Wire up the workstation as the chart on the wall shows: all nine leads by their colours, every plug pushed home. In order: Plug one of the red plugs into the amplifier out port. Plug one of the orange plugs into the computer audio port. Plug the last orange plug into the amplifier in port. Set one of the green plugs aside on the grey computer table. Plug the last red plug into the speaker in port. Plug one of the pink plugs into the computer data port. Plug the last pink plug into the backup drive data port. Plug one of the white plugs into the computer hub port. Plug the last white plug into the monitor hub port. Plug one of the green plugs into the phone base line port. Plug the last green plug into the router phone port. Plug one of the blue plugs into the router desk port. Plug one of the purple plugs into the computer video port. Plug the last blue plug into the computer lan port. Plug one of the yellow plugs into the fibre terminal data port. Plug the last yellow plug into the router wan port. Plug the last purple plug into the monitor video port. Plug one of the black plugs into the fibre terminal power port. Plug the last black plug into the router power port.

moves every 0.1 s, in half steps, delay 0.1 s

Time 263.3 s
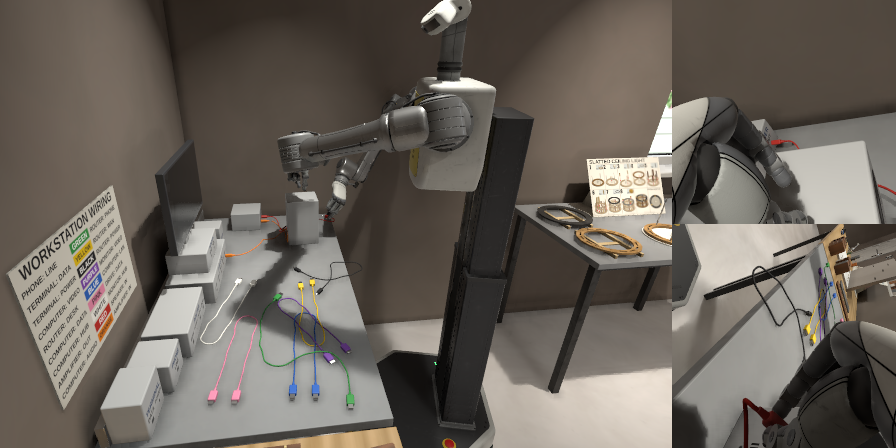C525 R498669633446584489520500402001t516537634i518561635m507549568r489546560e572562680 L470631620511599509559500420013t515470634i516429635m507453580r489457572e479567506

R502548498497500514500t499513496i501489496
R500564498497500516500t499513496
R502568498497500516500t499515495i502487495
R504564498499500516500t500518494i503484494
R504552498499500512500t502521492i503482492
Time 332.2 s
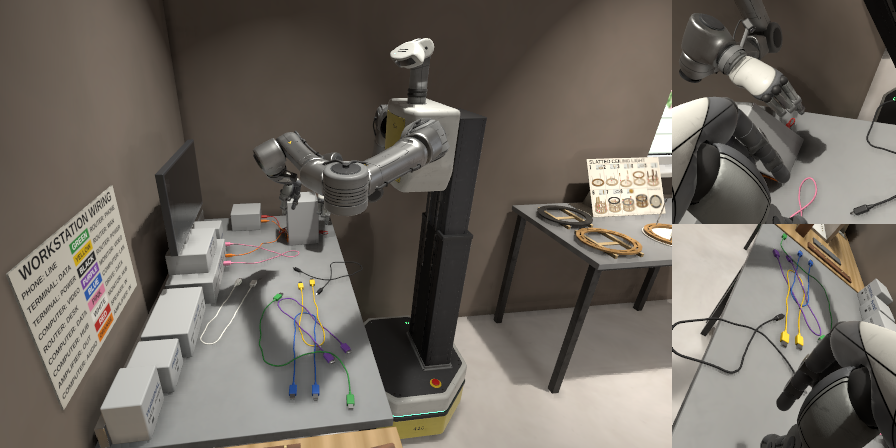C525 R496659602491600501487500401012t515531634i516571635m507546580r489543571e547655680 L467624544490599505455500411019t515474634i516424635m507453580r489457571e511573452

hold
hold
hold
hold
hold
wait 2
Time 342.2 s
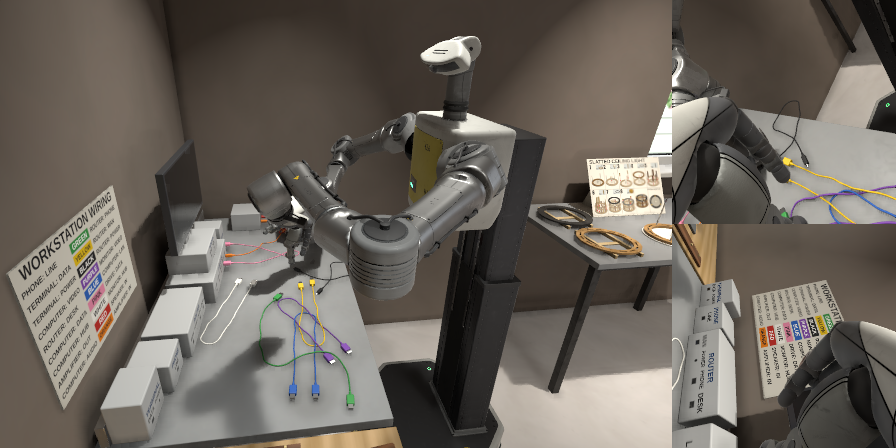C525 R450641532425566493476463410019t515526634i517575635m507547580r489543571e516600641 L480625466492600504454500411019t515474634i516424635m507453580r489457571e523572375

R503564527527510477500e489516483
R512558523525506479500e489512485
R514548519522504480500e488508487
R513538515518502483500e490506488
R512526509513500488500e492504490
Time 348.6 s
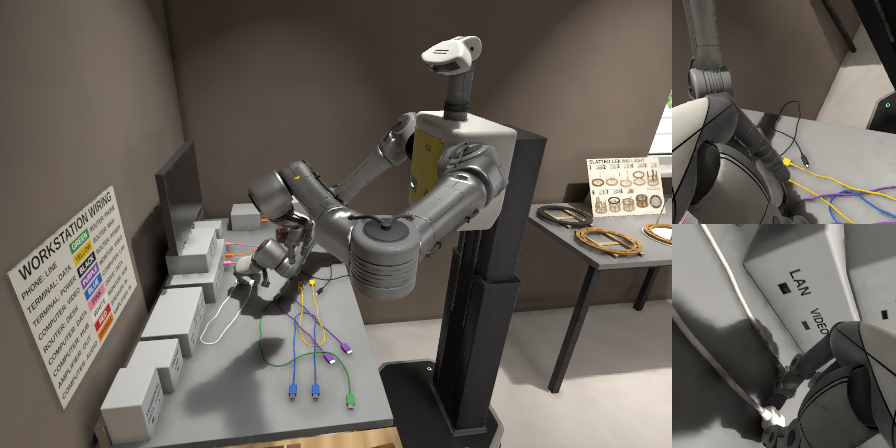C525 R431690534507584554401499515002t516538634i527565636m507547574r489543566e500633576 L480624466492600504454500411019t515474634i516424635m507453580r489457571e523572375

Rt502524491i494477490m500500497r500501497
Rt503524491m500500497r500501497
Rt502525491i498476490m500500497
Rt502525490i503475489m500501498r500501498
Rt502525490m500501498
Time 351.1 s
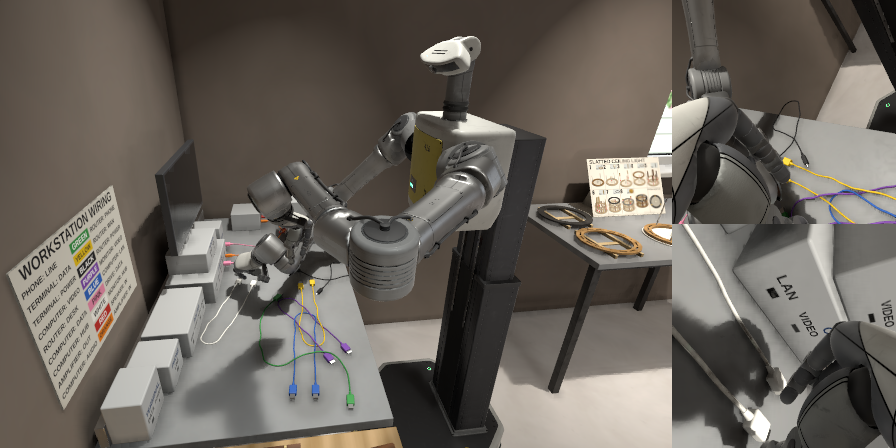C525 R432685533508584553401500515021t514526635i515578636m507547580r489543571e500633578 L480625466492600504454500411019t515474634i516424635m507453580r489457571e523572375

R502470502
R502484500
hold
hold
R502504502500498500500
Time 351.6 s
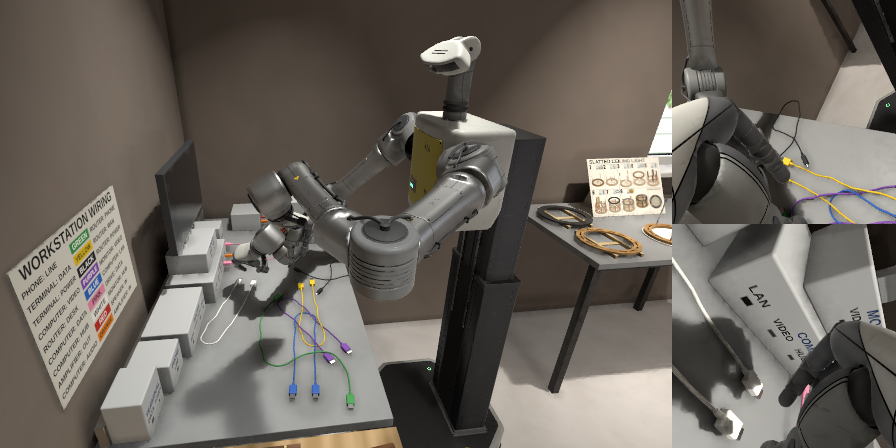C525 R432678534508584554401500515020t514526635i516576635m507547580r489543571e498631579 L480625466492600504454500411019t515474634i516424635m507453580r489457571e523572375

R504526501500490500500e501500506
R506548499500484500500e506504509
R504550501500488500500
R502544502
R502532500
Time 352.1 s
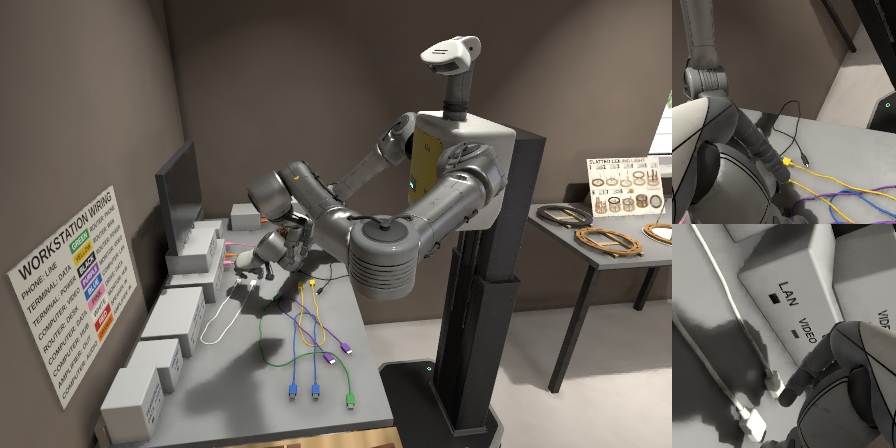C525 R432686533504584555400500507020t514526635i516576635m507547580r489543571e500632580 L480625466492600504454500411019t515474634i516424635m507453580r489457571e523572375

R502522500
R502510500
hold
R504500503i501499500
hold
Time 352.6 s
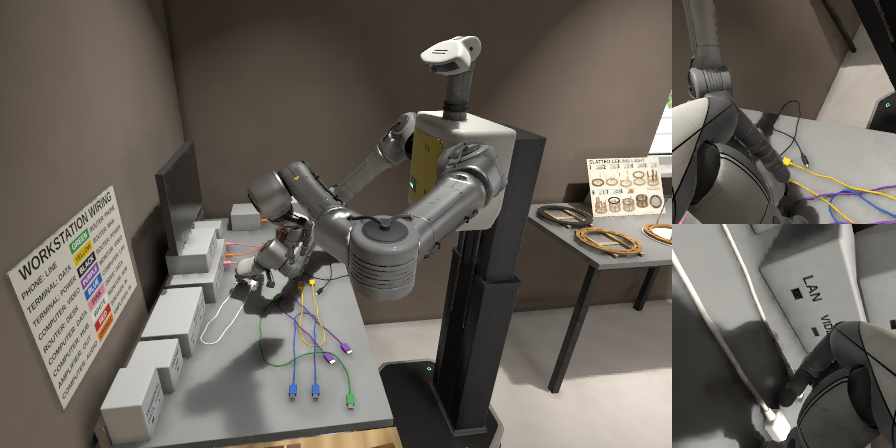C525 R432691533504584555400500506020t514526635i516576635m507547580r489543571e501634579 L480625466492600504454500411019t515474634i516424635m507453580r489457571e523572375

R502500502t500502499
R502500502500498500500t501506500i500495500
hold
R502500502498498500500i500495500
Rt501505500i501494500
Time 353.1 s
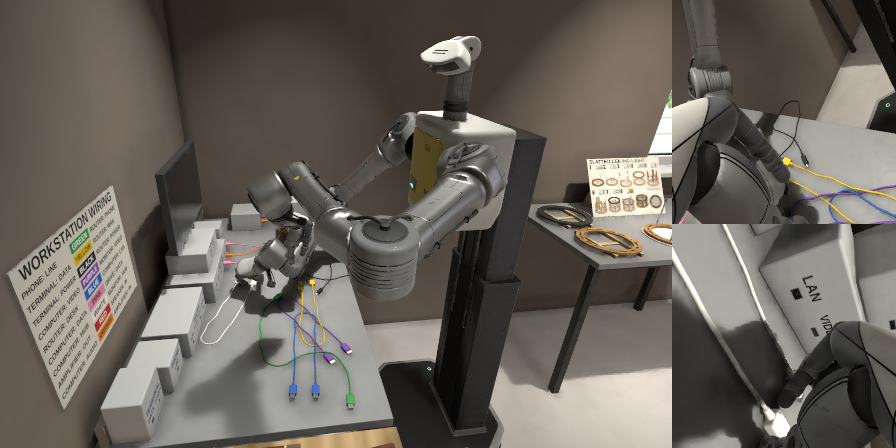C525 R432691533503584555400500505014t515530634i516574636m507547580r489543571e501634580 L480625466492600504454500411019t515474634i516424635m507453580r489457571e523572375

Rt501506500i501495500
Rt501506500i501494500
Rt501506500i501493500
Rt501507500i500493500
Rt500503499i500496499
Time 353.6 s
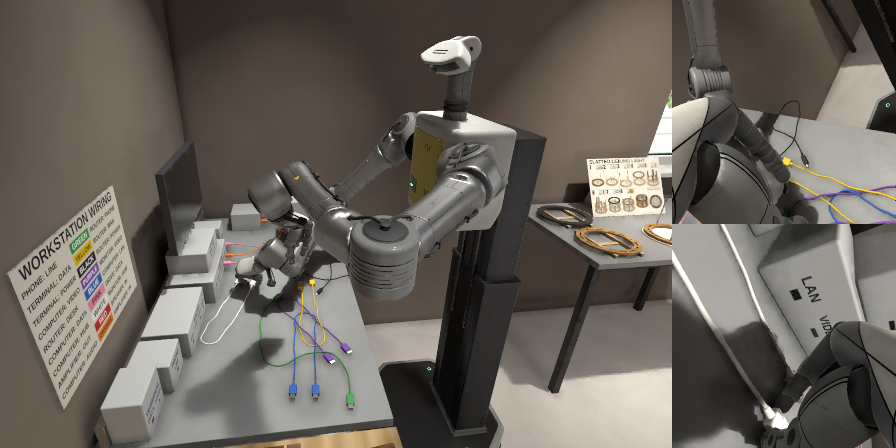C525 R432691533502584554400500505006t516535635i517569636m507547580r489543571e501634580 L480625466492600504454500411019t515474634i516424635m507453580r489457571e523572375

Rt501512496i502487496m499500499r500500498
Rt502521491i504478491m500500496r500500497
Rt503528489i505474489r500500497
R504498503t503527489i505474489m500500497r500500497
R504488501t503527489m500500497r500500497
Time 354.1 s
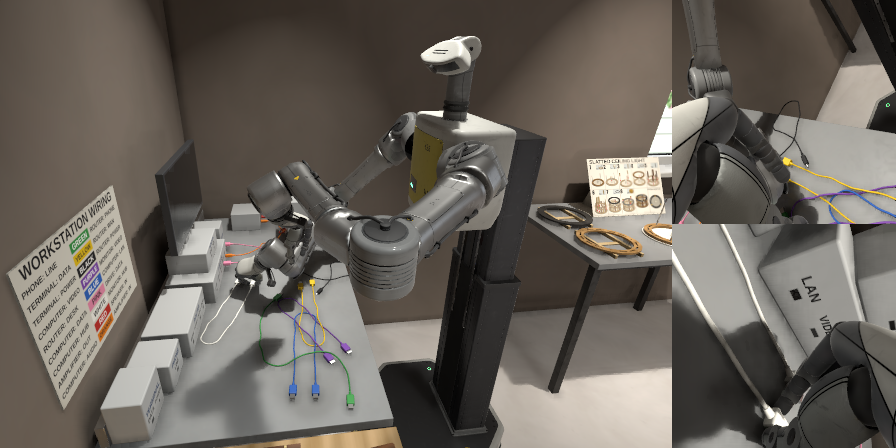C525 R432691534502584554400500505003t516537634i520566636m507547576r489543568e501633580 L480625466492600504454500411019t515474634i516424635m507453580r489457571e523572375

R502476500500498498500t503527490i500474489m500500497r500500497
R499452504500488500500t503523491i498477490m500500497r500500497
R497438505500476500500t502516495i499484494m500500497r500501497
R496438509500464500500t502515496i502487496m500500497r500501497e484464560
R495444513500454500500t503517494i501484494m500500497r500501497
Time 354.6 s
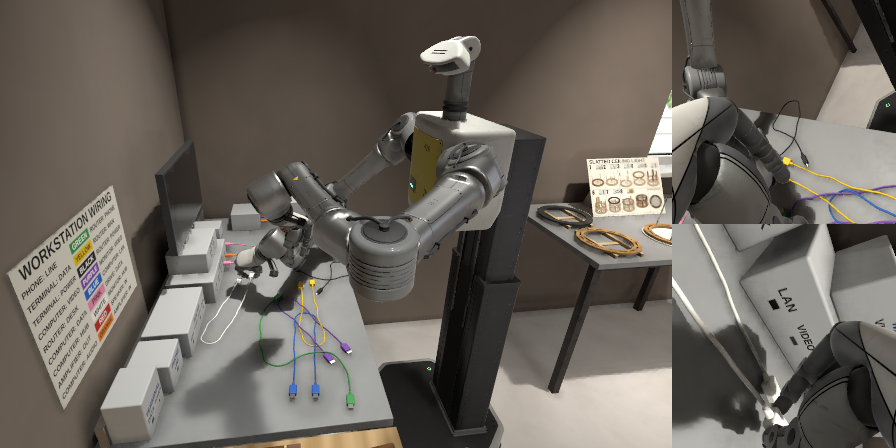C525 R431680534495584554400500492004t516537635i517566636m507547572r489544563e499629590 L480625466492600504454500411019t515474634i516424635m507453580r489457571e523572375

R495450513500448500500t503520493i503481493m500501497r500501498
R495454513500448500500t504523492i504479492r500501499
R495456513500448498500t503525491i504476491r500502499
R493458513498446498500t504527489i505474489e499444575
R493458515498446500500t504527489e499438573
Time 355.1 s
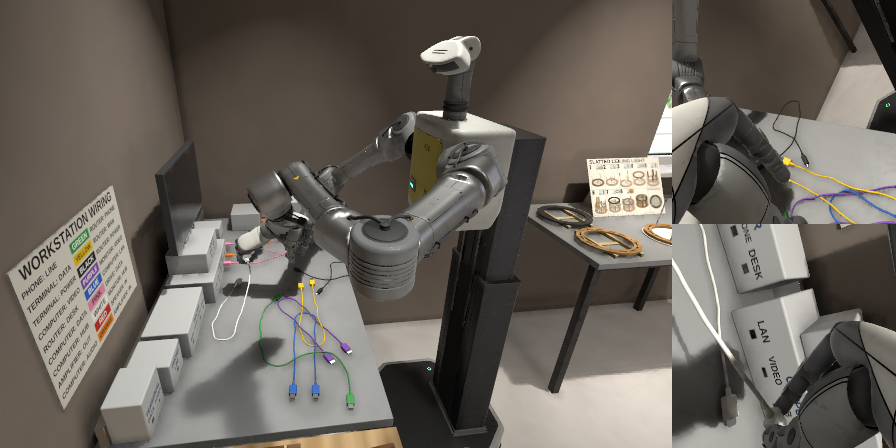C525 R428668536473584548413500450004t516537635i517566636m507548568r489546561e498619606 L480625466492600504454500411019t515474634i516424635m507453580r489457571e523572375

R490460516498448500500t504527489e502436568
R486464518498448500500t504526489e505434562
R483468521498446500500t504526489
R476482526498446498500t504526489
R471498531498446498500t504526490
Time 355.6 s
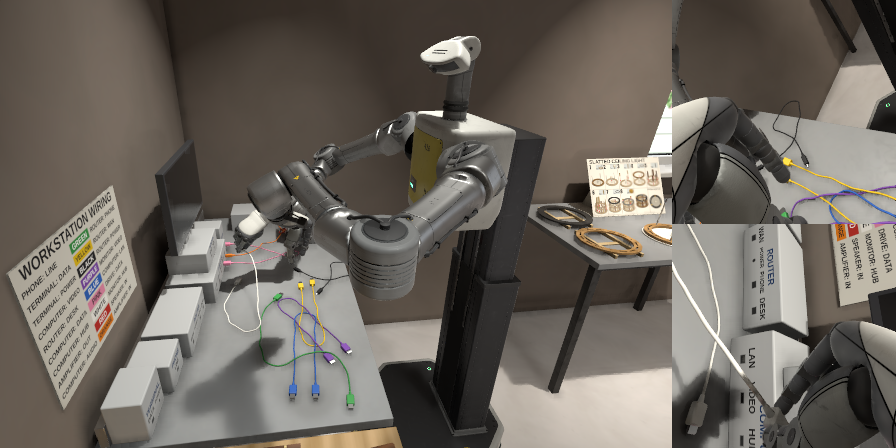C525 R424659540453583529448500415004t516538634i517566636m507548568r489547560e499602624 L480625466492600504454500411019t515474634i516424635m507453580r489457571e523572375

R471514531498448500500t503526490
R474526527498448500500t503526490
R477532524498452500500t503526490
R479534520496458499500t503526490
R482530519498466498500t504526489
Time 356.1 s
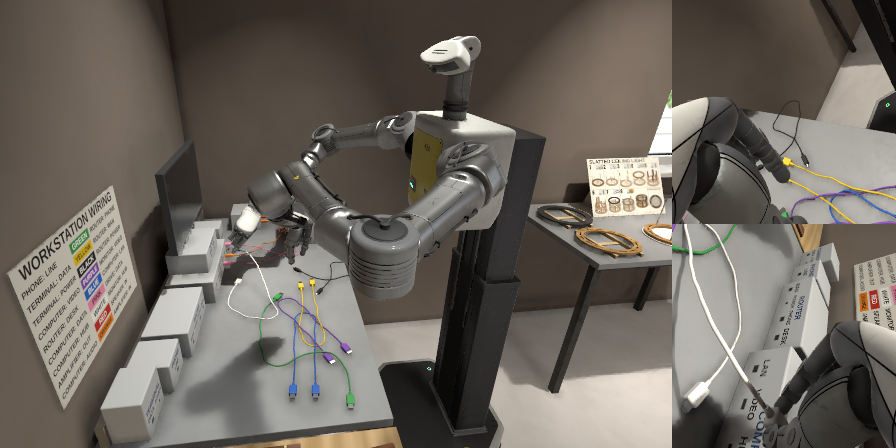C525 R417664545445584504494501400004t516537634i517566636m507548568r489547560e496584629 L480625466492600504454500411019t515474634i516424635m507453580r489457571e523572375

R484522517500474500500t504526489
R492510511500486500500t503526490
Rt503523492i504477491
Rt503520493i503479492
R504500501t502513496i501487496m500501499
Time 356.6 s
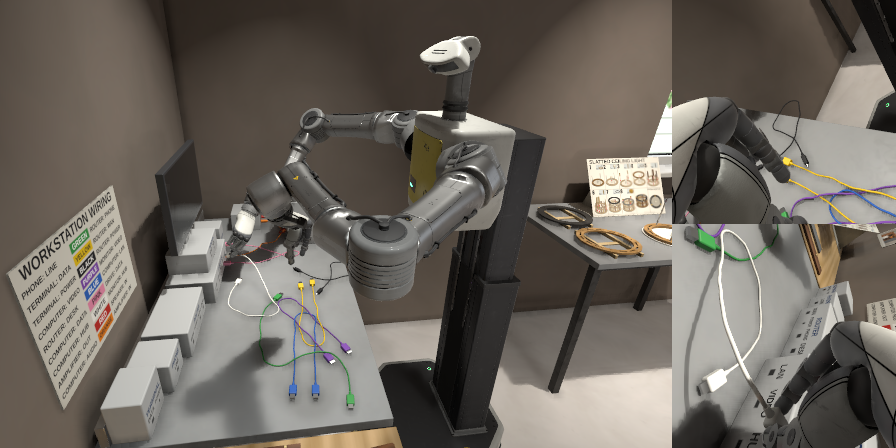C525 R413669548446584492514499401004t516537634i518566636m507548568r489547560e487570621 L480625466492600504454500411019t515474634i516424635m507453580r489457571e523572375

Rt502513496
Rt502513496
R502502498t502513496
R498522498
R496546499498500500500
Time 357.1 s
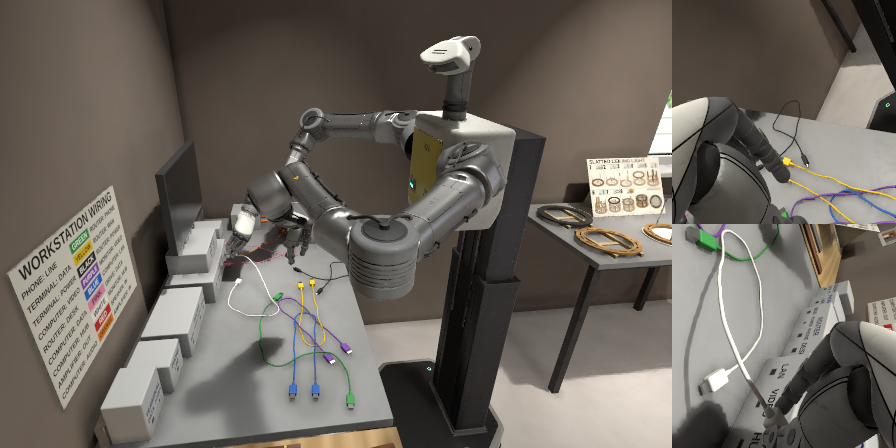C525 R413670548446584492514500401005t516537634i516567636m507549567r489547560e486571620 L480625466492600504454500411019t515474634i516424635m507453580r489457571e523572375

R494556499496500499500
R494552499496500499500t502514496i502485496
R496544499496500499500t502513496i502486496
R496532499t502513496
R498520500t502513496
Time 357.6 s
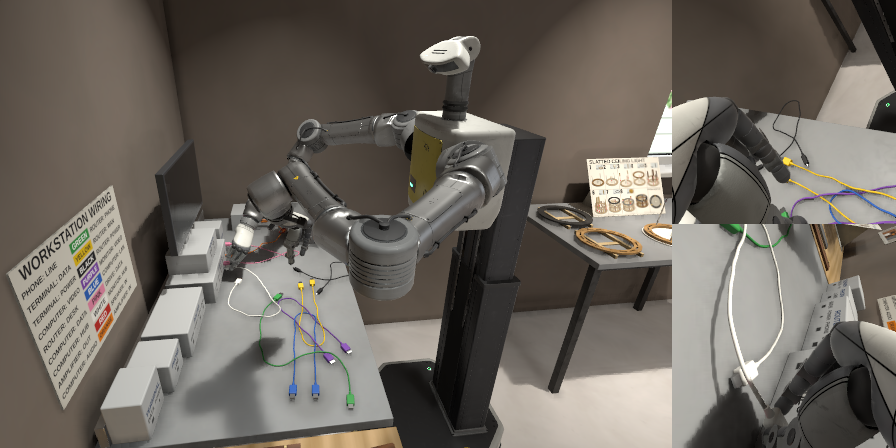C525 R411684548448584489514496401005t516537634i516567636m507549567r489547560e484581613 L480625466492600504454500411019t515474634i516424635m507453580r489457571e523572375

R498508500t502513496
R500502500t502513496
hold
R502498500
hold
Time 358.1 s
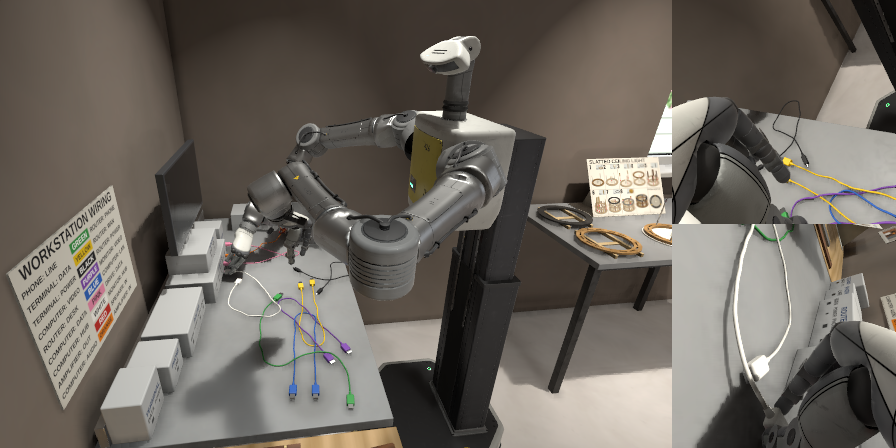C525 R410686548447584489514496401005t516537634i516567636m507549567r489547560e484582612 L480625466492600504454500411019t515474634i516424635m507453580r489457571e523572375

hold
R502496498504500503500
R501496496505500503500
R500496498504500503500
R498498498
R496498499
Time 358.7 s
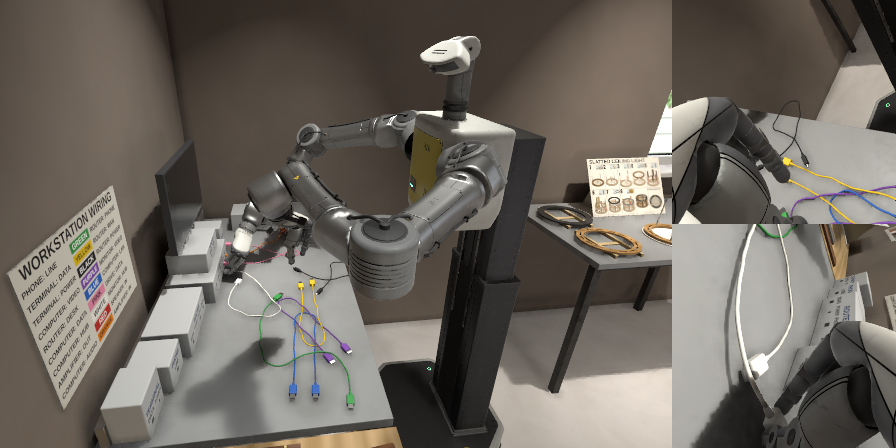C525 R410686548446584491514499401005t516537634i516567636m507549567r489547560e484583613 L480625466492600504454500411019t515474634i516424635m507453580r489457571e523572375

R494498499
R494498499
R494498499t502515495i503483494
R494496499t502518494i503481493
Rt502520493i504479492
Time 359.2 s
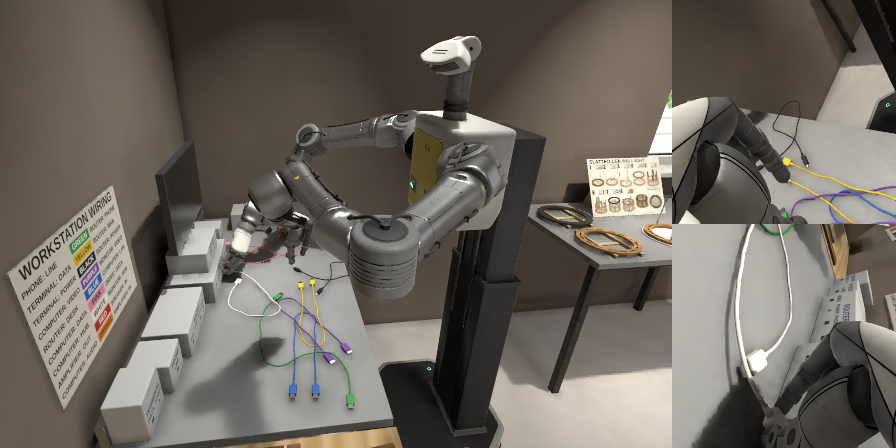C525 R408686548446584491514499401005t516537634i517566636m507549567r489547560e483582611 L480625466492600504454500411019t515474634i516424635m507453580r489457571e523572375

Rt502523492i504477491
Rt503526490i505475489
Rt503527490i504474489
Rt503527490
Rt503523492i492478491
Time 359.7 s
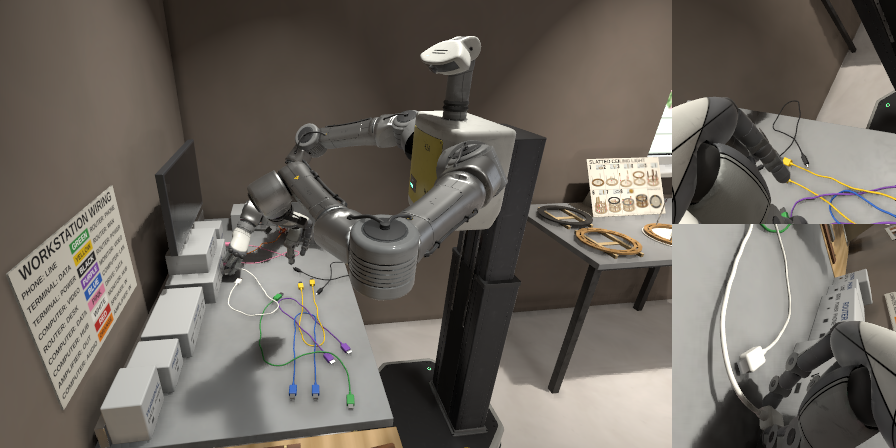C525 R408686548446583491514499401003t516538634i529564636m507549567r489547560e483582611 L480625466492600504454500411019t515474634i516424635m507453580r489457571e523572375

Rt504526490i502476490
Rt505527489i505475490
Rt505532486i505471487
R496498499t506538481i506464481
R494498499t506539481i507463481
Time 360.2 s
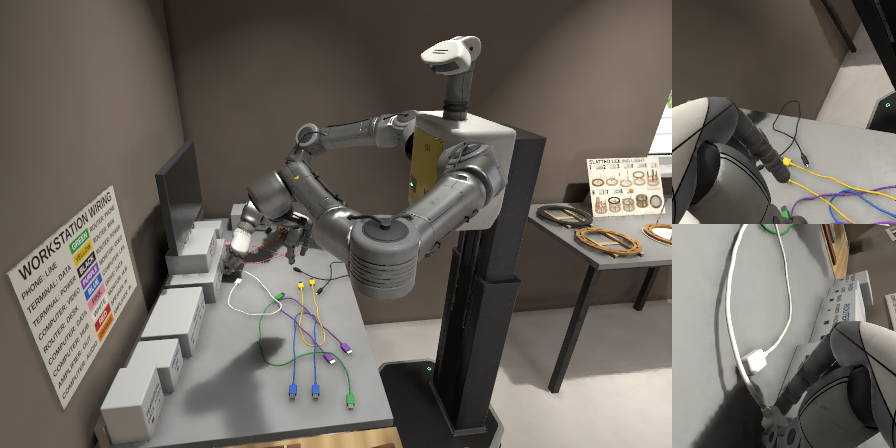C525 R408686547446584491515499401004t516537635i517565636m507549567r489547560e483582611 L480625466492600504454500411019t515474634i516424635m507453580r489457571e523572375

R492498498t506539481i506463480
R488496498t507539481
R484496499t506539481
R480498498t507539481
R478498498t505539480
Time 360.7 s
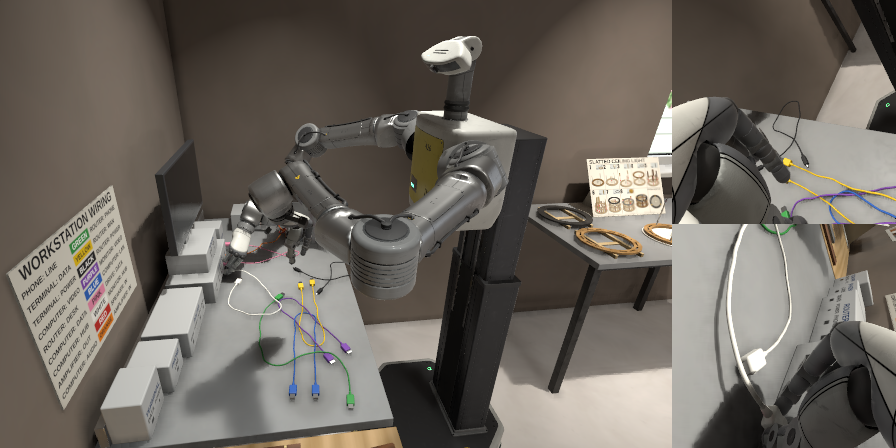C525 R408686547446584491515499401004t516537635i518565635m507549567r489547560e482582610 L480624466492600504454500411019t515474634i516424635m507453580r489457571e523572375

R484500499t505540480
Rt505540480
Rt505539480
R504498499t505540480
R510500500t505540480
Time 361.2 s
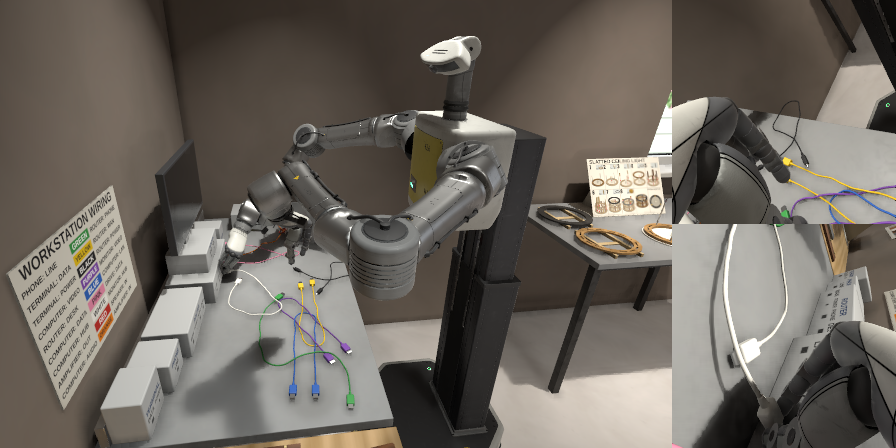C525 R405686547446584491514499401004t516537635i517565635m507549567r489547560e481582607 L480625466492600504454500411019t515474634i516424635m507453580r489457571e523572375

R512500500t505540480
R512498500t504533486i506469486
Rt502525490i504477491m500500499r499501499
Rt502520493i503482493
Rt501520493
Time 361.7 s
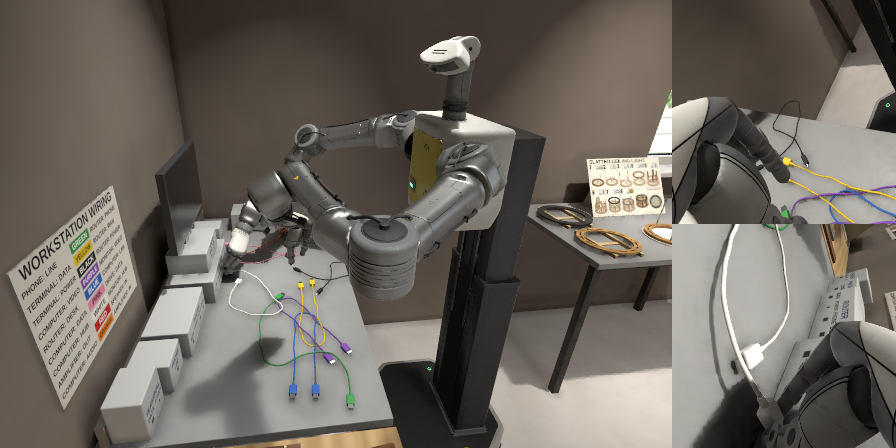C525 R407686547446583491514499401004t516537635i517565635m507549567r489547560e482582610 L480625466492600504454500411019t515474634i516424635m507453580r489457571e523572375

Rt501519493m500500501r500499500
Rt501518494
Rt501518494
Rt501518494
R504498499t501519494r500500501
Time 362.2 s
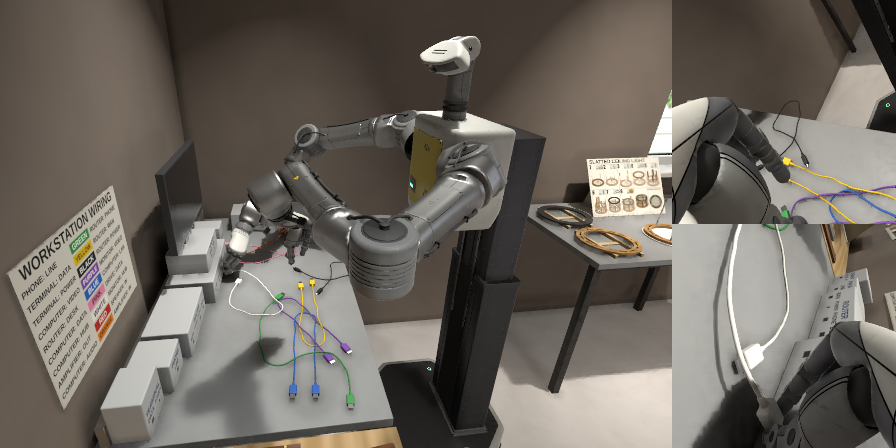C525 R407686547446583491514499401004t516537634i517565635m507549567r489547559e482582610 L480625466492600504454500411019t515474634i516424635m507453580r489457571e523572375

Rt501519493
Rt501520493
Rt501520493
Rt501520493
R506502501t501520493
R510508502502500500500t501520493
R510514502t501520493
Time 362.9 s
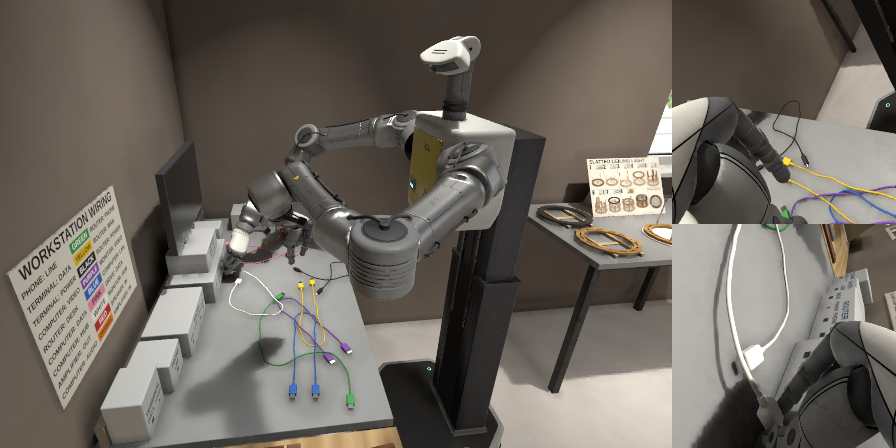C525 R407686547446583491514499401005t516537635i517566635m507549567r489547560e483583610 L480625466492600504454500411019t515474634i516424635m507453580r489457571e523572375

R506518499t501520493
R504518499t501520493
R502514500500502500500t501520493
R502506498t501520493
Rt501520493
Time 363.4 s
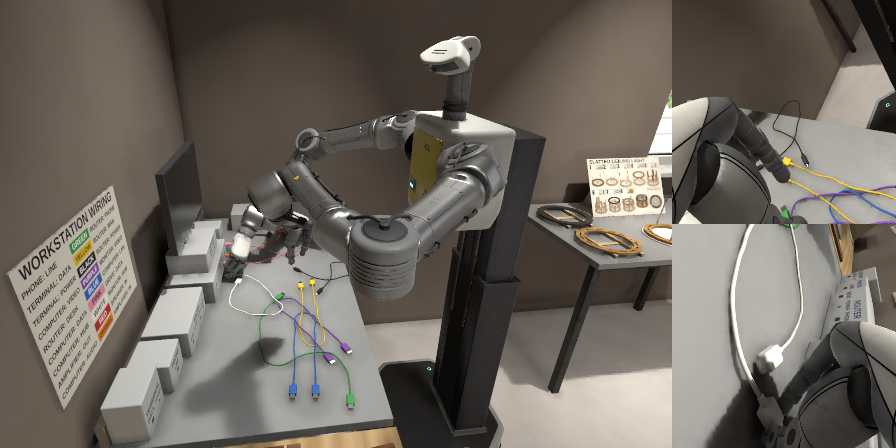C525 R408691548446584492514500401005t516537635i517566635m507549567r489547560e483587609 L480625466492600504454500411019t515474634i516424635m507453580r489457571e523572375

Rt500520493
Rt500520493
Rt500520493
Rt500510497i502490497
Rt500501500i500499500
Rt500499500i500501500
hold
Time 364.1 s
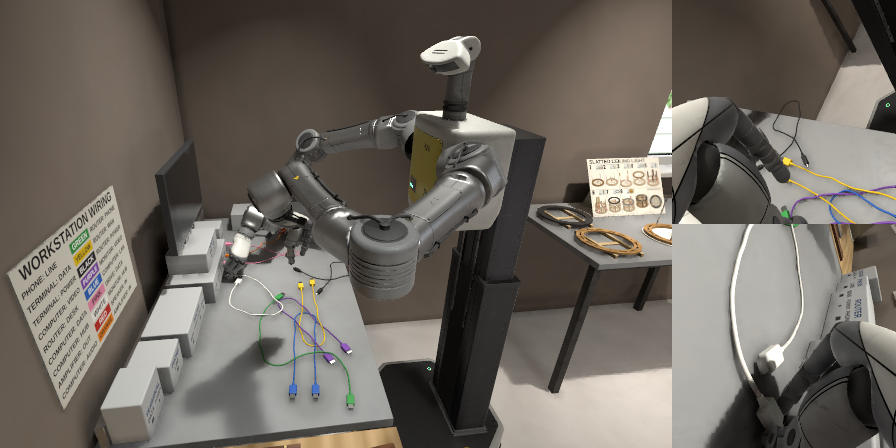C525 R408691547446584492514500401007t516535635i517567636m507549567r489547560e483587609 L480625466492600504454500411019t515474634i516424635m507453580r489457571e523572375

Rt500499500i500501500
hold
Rt499495500i500505500
Rt499493499i500506499m500501504r500498505
Rt499493499i500507499m500499506r501497507
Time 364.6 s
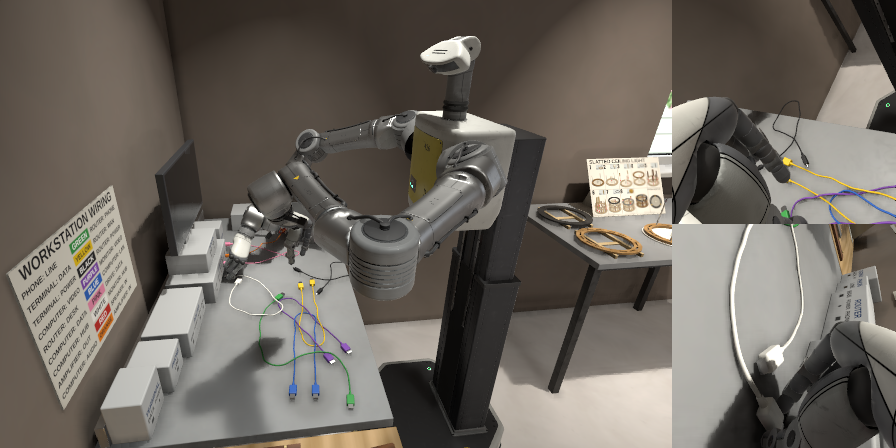C525 R408691547446584492514500401009t516534635i517569636m507549567r489547560e483587609 L480625466492600504454500411019t515474634i516424635m507453580r489457571e523572375

Rt500497500m500498509r501497507
Rt500501500m499500506r500499506
Ri499502501m499499505
R506498499i499500501m500500502
R512498500m500500502r500500501
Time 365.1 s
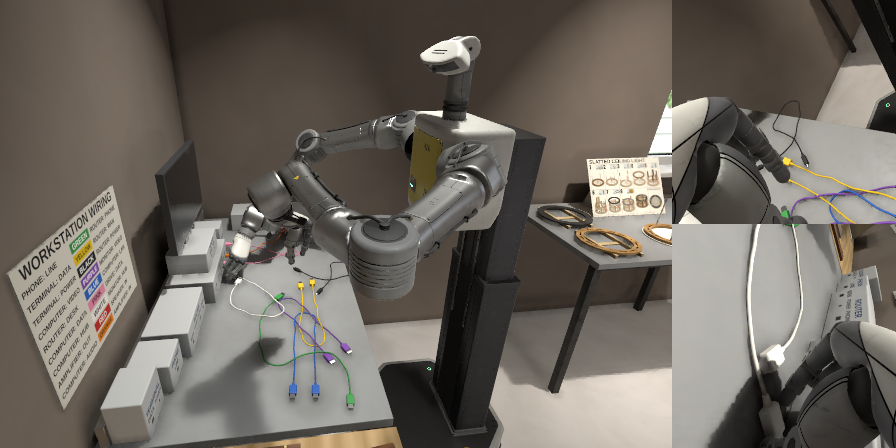C525 R408691547446584492514500401017t515529634i516576635m507548577r489543570e483587609 L480625466492600504454500411019t515474634i516424635m507453580r489457571e523572375

R518498502i500498500m500500502
R520498502i500497500
R514498503
R508498500i500497500m500500501
hold
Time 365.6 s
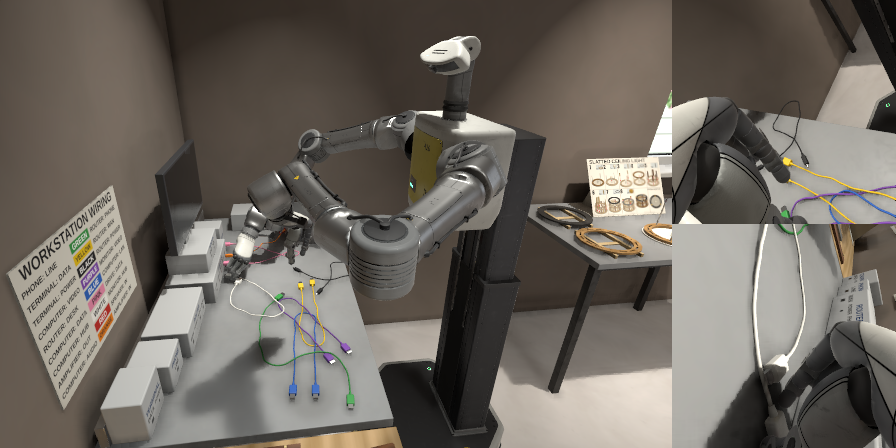C525 R411691548446584492513500401015t515529634i516575636m507547580r489543571e486588613 L480625466492600504454500411019t515474634i516424635m507453580r489457571e523572375

hold
hold
R501500496500512500500
R500500492500526500500
R502500492500532500500
R498498498500532500500
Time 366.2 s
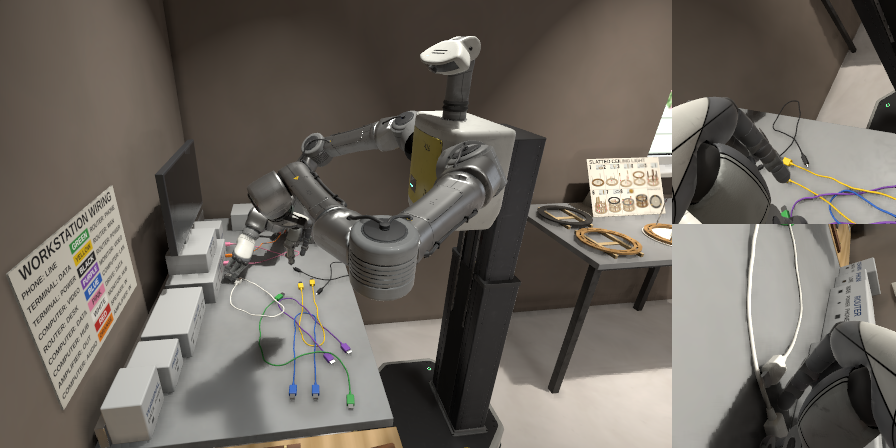C525 R411691547446584497504500400014t515529634i516572635m507547580r489543571e490594617 L480625466492600504454500411019t515474634i516424635m507453580r489457571e523572375

R496498499500530500500
R496498497500526502500
R498498500502516502500i500499500
hold
R502500500500502502500
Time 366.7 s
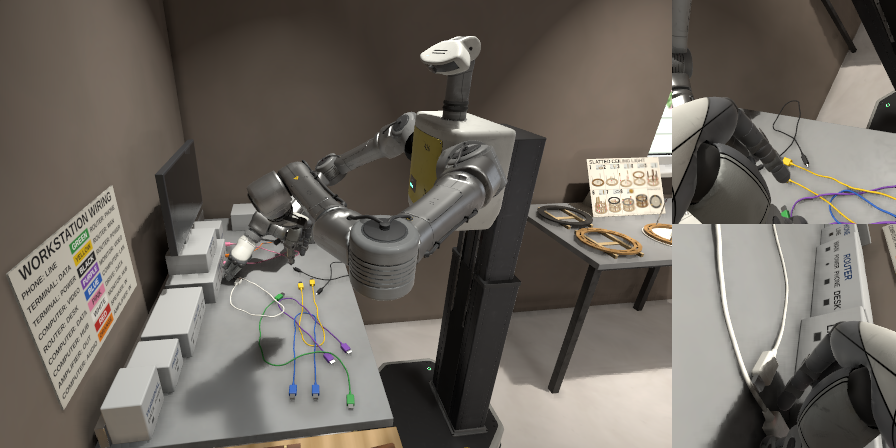C525 R410691547447584510481500402014t515529634i516572636m507547580r489543571e501613618 L480625466492600504454500411019t515474634i516424635m507453580r489457571e523572375

hold
R502498500
Rt500501500i500497500
R500498500500502500500t501504500i501494500
hold
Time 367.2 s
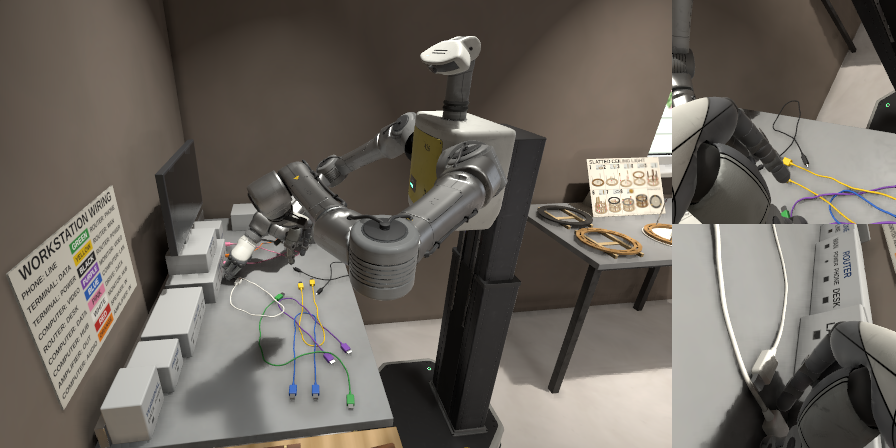C525 R410691547447584511480500402013t515530634i516571636m507547580r489543571e502614618 L480625466492600504454500411019t515474634i516424635m507453580r489457571e523572375

Rt501504500i501494500
R502500502t501504500i501494500
Rt500501500i500493499
Rt500504499i501493498
Rt501514495i502484494m500500497r500501497
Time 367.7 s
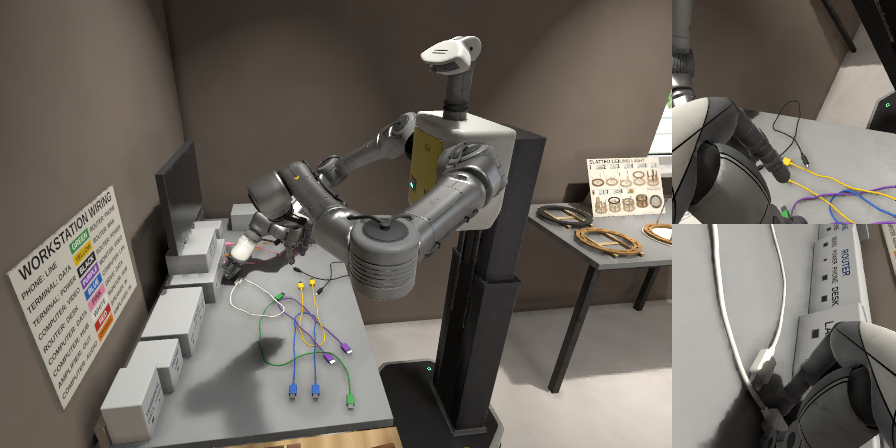C525 R410691547447584511479499402007t516533634i517565636m507547580r489543571e502614618 L480625466492600504454500411019t515474634i516424635m507453580r489457571e523572375

R502500500t502524491i504477490r500500497
Rt503525490i505476489m500500496r500500497
Rt503525491i505475489m500500497r500500497
Rt502524491m500500497r500500497
Rt502522492i504477491m500500497r500500497
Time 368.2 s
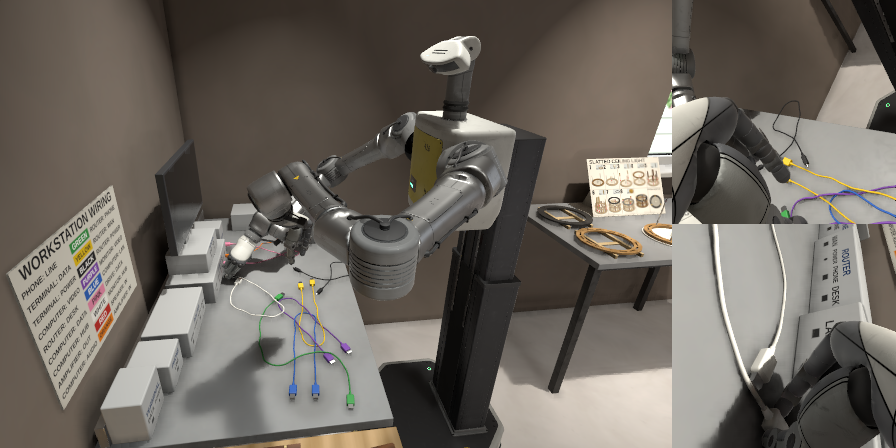C525 R410691547447584511479499402005t516535634i517564635m507548576r489544567e502614618 L480625466492600504454500411019t515474634i516424635m507453580r489457571e523572375

R502498500t502525491i504475490m500500497r500501497
R504490501500488500500t502525491m500500497r500501497
R508484502500476500500t502525491i503475489m500500497r500501497
R510484502500470500500t503525491m500500497
R506480501498468500500t503524491m500500497r500501498
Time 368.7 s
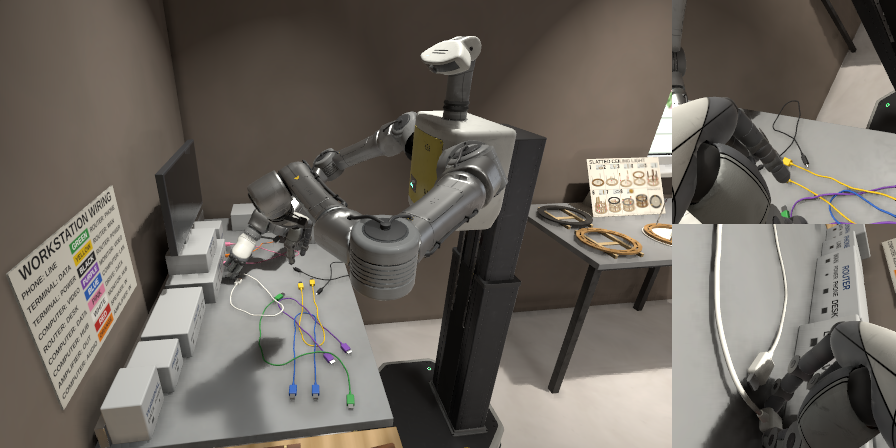C525 R411689547445584505491499400004t516535634i523563636m507548571r489545562e499608620 L480625466492600504454500411019t515474634i516424635m507453580r489457571e523572375

R502482502498468498500
R499484506498472498500t504525491m500501498r500501499
R494484509500484500500
R499490504500494498500
R504496501500498498500t504522492i501479491
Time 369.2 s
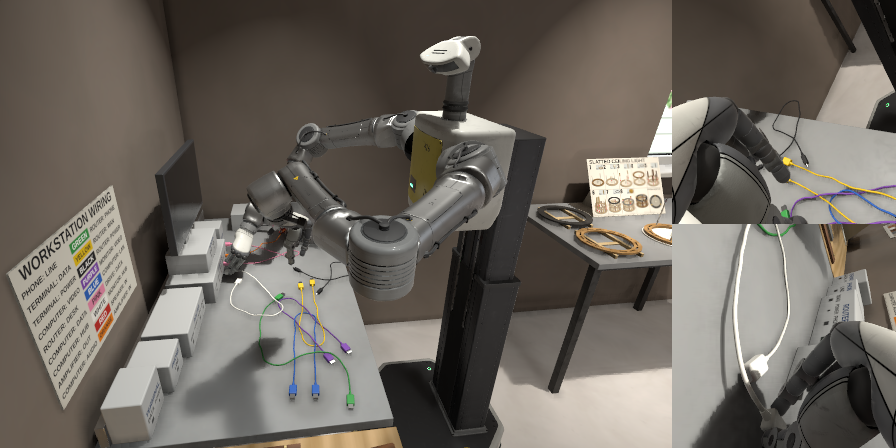C525 R410686547446584492513498401005t516535634i519563636m507549568r489546560e484582613 L480625466492600504454500411019t515474634i516424635m507453580r489457571e523572375

Rt504514496i500486495r500501500
Rt504511497i501489497
Rt504511497
Rt504511497i502488496
Rt504511497
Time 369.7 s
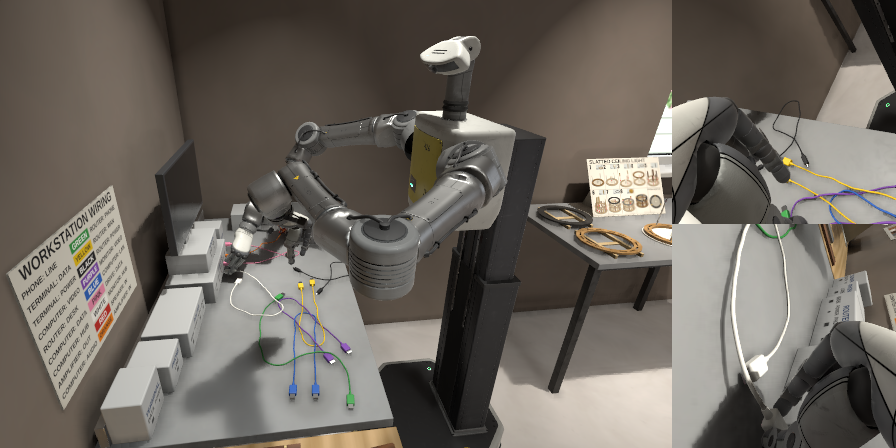C525 R410686547446584491513498401006t516535634i517565636m507549567r489547560e483581612 L480625466492600504454500411019t515474634i516424635m507453580r489457571e523572375

R502498498
R498496498
R494496499498498500500
R494498499
R493498496
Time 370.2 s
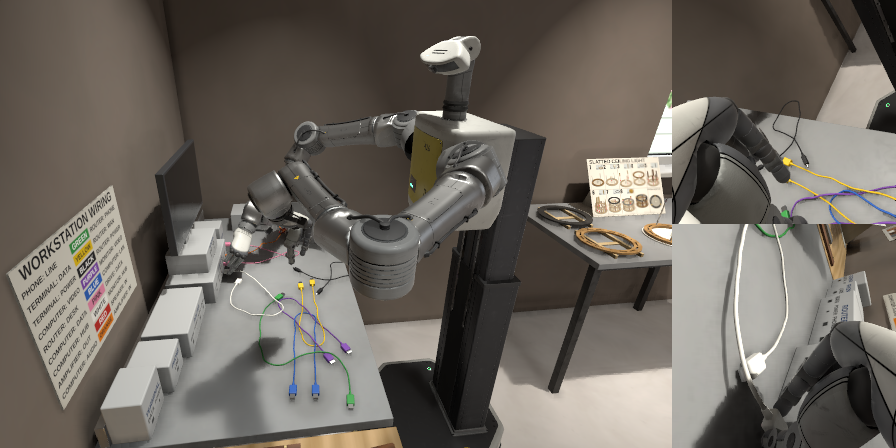C525 R409686547447584490514498401006t516535634i517565636m507549567r489547560e482580610 L480625466492600504454500411019t515474634i516424635m507453580r489457571e523572375

R495498497t504513497i502487496
Rt504515495i502485494
R496498499t504518494i503482493
Rt504520493i503480492
Rt504522492i504478491
